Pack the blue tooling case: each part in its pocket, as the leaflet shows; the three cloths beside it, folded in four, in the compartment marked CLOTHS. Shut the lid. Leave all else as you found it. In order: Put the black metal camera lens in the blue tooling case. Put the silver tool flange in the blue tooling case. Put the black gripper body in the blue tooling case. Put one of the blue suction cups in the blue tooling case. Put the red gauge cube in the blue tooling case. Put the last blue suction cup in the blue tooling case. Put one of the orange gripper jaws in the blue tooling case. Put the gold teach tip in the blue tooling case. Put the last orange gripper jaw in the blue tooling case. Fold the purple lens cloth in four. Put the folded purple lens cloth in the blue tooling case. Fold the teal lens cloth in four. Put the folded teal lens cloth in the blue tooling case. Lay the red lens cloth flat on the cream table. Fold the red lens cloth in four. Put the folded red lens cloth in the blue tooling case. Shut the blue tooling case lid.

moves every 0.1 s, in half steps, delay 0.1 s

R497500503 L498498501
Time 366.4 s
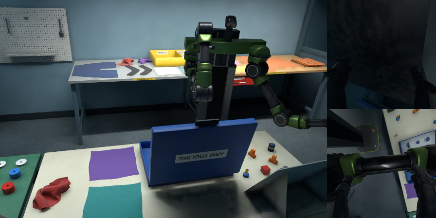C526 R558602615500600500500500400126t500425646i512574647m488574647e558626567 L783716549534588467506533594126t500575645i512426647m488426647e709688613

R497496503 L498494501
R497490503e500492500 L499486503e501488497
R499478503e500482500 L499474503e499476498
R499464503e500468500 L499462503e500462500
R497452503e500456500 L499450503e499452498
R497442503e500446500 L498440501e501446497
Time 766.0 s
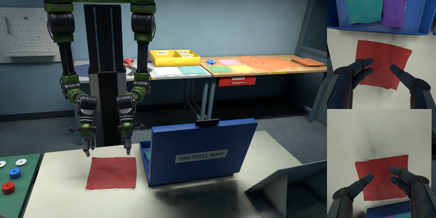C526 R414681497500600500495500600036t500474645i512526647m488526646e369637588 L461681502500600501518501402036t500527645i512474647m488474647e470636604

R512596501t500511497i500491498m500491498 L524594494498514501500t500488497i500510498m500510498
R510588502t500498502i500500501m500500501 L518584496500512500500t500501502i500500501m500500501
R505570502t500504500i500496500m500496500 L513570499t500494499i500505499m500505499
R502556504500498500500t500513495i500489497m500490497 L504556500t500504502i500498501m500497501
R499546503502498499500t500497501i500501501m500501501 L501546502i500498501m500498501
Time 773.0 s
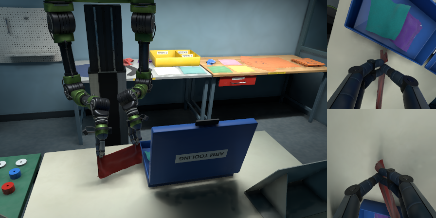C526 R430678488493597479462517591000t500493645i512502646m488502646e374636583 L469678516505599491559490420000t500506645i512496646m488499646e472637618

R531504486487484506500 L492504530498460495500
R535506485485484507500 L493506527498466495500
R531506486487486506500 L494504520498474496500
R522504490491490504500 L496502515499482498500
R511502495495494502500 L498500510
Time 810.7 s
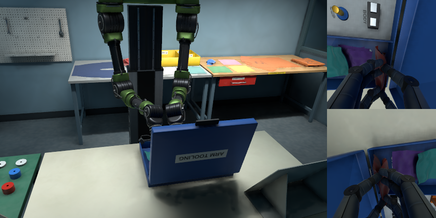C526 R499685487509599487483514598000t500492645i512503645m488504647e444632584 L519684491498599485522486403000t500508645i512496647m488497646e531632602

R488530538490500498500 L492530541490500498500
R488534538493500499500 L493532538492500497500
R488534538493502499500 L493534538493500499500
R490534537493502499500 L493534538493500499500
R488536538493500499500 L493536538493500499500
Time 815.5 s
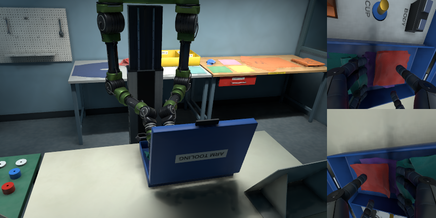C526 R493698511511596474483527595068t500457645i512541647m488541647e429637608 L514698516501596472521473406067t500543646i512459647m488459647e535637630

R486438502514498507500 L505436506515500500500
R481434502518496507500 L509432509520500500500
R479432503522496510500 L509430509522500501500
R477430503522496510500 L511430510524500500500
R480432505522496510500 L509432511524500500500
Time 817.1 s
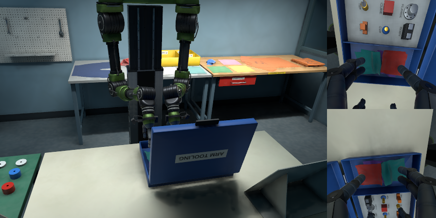C526 R485673513500600500478500598072t500455645i512544646m488544647e435636600 L517673520500600500522500402072t500545646i512456646m488456647e533636619

R488496503500504500500 L506474493498498501500t500488500i500512500m500512500
R477496503500506500500 L510450487t500488500i500512500m500512500
R471494504500508500500 L514432483496496500500t500488500i500512500m500512500
R463494506500510500500 L519416478t500492498i500506499m500506499
R457492506498512501500 L520406476495496498500t500497500i500502500m500503500
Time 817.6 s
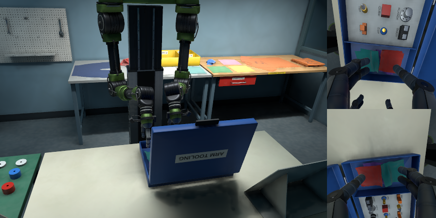C526 R482672513500600500481500598072t500455645i512544646m488544647e434637601 L518666518500600499523499403048t500533646i512468646m488468647e532636616

R451492509498512501500 L522404475t500493498i500505499m500505499
R449492509500512500500 L521402473495496498500t500484496i500512498m500512498
R447490508500514500500 L521404473t500498500i500502500m500502500
R447490508500514500500 L520406471497496499500t500506502i500498501m500497501
R449490508500514500500 L522408466497496499500
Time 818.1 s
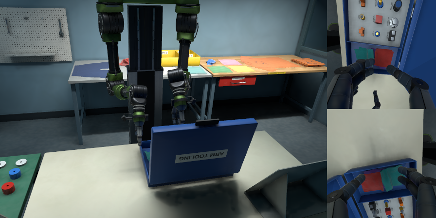C526 R473671514500600500490500599072t500455645i512544647m488544647e431637605 L523646512501600495525495403025t500519643i512477645m488478645e531633606

R449490508500514500500 L522412462i500497501
R449492508500514500500 L523414459
R449492508500514500500 L524418456500498500500
R449490508498514501500 L524422452
R449490508499514503500 L525426449500498500500
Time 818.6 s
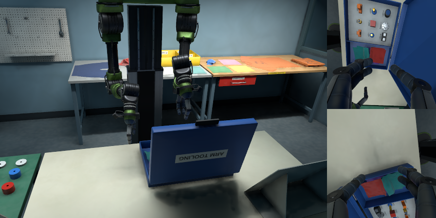C526 R462669515501600500500500600072t500455645i512544646m488544647e428637609 L528628503501600494527494404039t500529646i512472647m488472647e531627591

R449490509499514503500 L525428447502498499500
R449492508501514502500 L527430447502496499500
R449492509500512500500 L526430445
R449492508500512500500 L526432445
R449490508500514500500 L525438443501498502500
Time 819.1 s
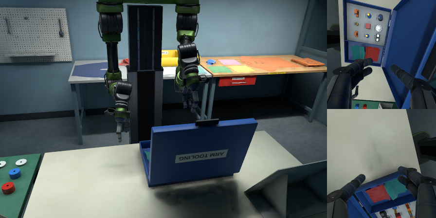C526 R451667516500600500510500599072t500455645i512544646m488544647e427637613 L533613492501600496529495404039t500529646i512472647m488472647e532616574

R449490508500514500500 L526446440
R449490509500514500500 L525460438503498501500
R449492509501514502500 L527476438
R449490509501514502500 L523490439503500501500
R450490507501514502500 L521502440
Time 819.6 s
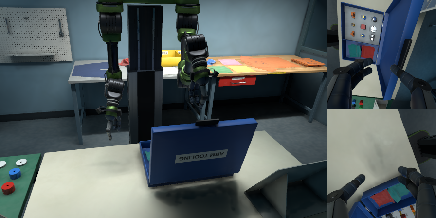C526 R440666518500600500520500598072t500455645i512544646m488544647e427637616 L538603478501600498530497405039t500529646i512472647m488472647e534604562

R457492506498512501500 L520508441501500502500
R463494506498510501500 L519512445
R470494507500508500500 L516512453502500499500
R478494505 L512510464
R486496504 L508504479500500500500
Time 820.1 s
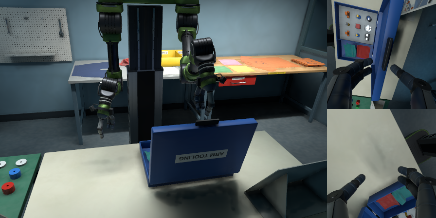C526 R431664519500600500528500596072t500455645i512544646m488544647e427637617 L542604466500600500530500405039t500529646i512472647m488472647e537596555

hold
hold
hold
hold
hold
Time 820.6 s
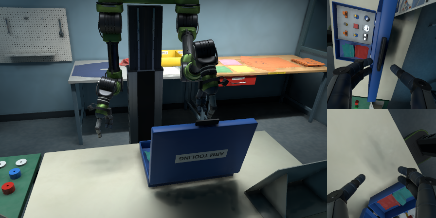C526 R429664519500600500529500596072t500455645i512544646m488544647e428637617 L543605463500600500530500405039t500529646i512472647m488472647e537594554

L501508502t500495500i500505500m500505500
L500516504
L500526504t500495500i500505500m500505500
L501530506t500497499i500503499
L501532506t500489497i500508498m500508498
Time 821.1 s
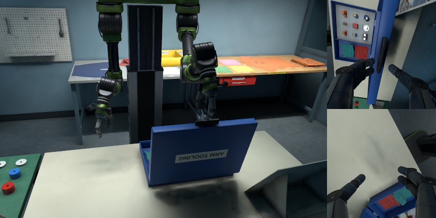C526 R429664519500600500529500596072t500455645i512544646m488544647e428637617 L543608463500600500530500405029t500524645i512477647m488477647e537595555

L501532508t500497499i500502499m500502499
L502530505t500493498i500506499m500506499
L502526505t500505502i500497501m500498501
L502518504
hold
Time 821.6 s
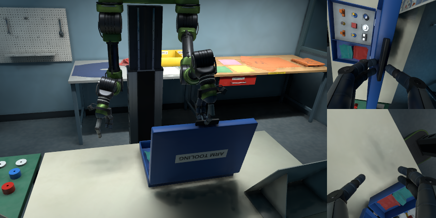C526 R429664519500600500529500596072t500455645i512544646m488544647e428637617 L544615464500600500530500405020t500519644i512481646m488481646e537599557

hold
hold
Lt500495500i500503500m500504500
Li500504500
Lt500494500i500504500m500504500
Li500504500m500504500
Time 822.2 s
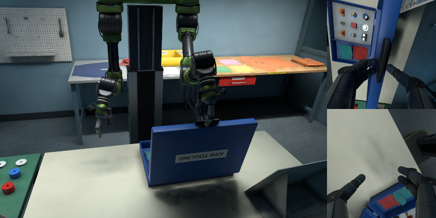C526 R429664519500600500529500596072t500455645i512544646m488544647e428637617 L544615464500600500530500405019t500518646i512482646m488483646e537599558

Lt500497499i500501500m500501500
Lt500491496i500506498m500506498
Lt500498499i500501500m500501500
Lt500494498i500504499m500504499
Lt500492497i500505498m500507498
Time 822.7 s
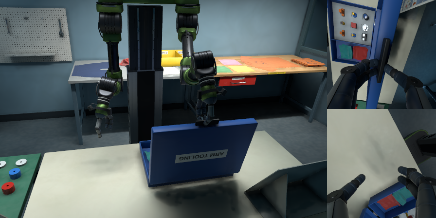C526 R429664519500600500529500596072t500455645i512544646m488544647e428637617 L544616463500600500530500405010t500513644i512486646m488486646e537599558

L500498504i500505498
Lt500494498i500503499m500506498
Lt500496499i500501501m500504499
Lt500497499i500500501m500503499
Lt500497499i500499500
Lt500498499i500498500m500502499
Lt500499500m500501500
Lt500500501i500498501
Lt500499500m500501500
hold
L502498504
hold
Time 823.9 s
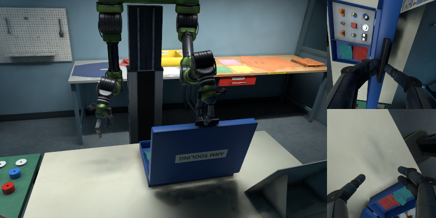C526 R429664519500600500529500596072t500455645i512544646m488544647e428637617 L544615464500600500530500405010t500513645i512486646m488486646e537599558

Lt500499500
Lm500501500
Lm500500501
Lt500499500
hold
L501498506m500500499
L499498513497500499500
L496496521495500498500
L494494531493500499500t500502499
L493492538492500497500
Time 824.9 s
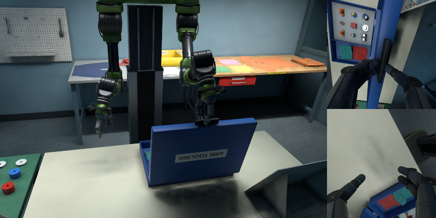C526 R429664519500600500529500596072t500455645i512544646m488544647e428637617 L543615465501600498530498405011t500514646i512486646m488486646e537601559

L491492548489502496500
L490492555487502495500
L487494565485502496500
L486494572482502495500t500497499
L484496577480502496500t500497500
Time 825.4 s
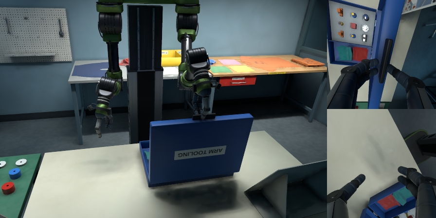C526 R429664519500600500529500596072t500455645i512544646m488544647e428637617 L541614475503599489529488405015t500518645i512486646m488486646e535610567

L484500582480502494500t500496500
L482502582480502494500
L482506582482502493500
L484508577482502495500t500497499
L483510571482502495500
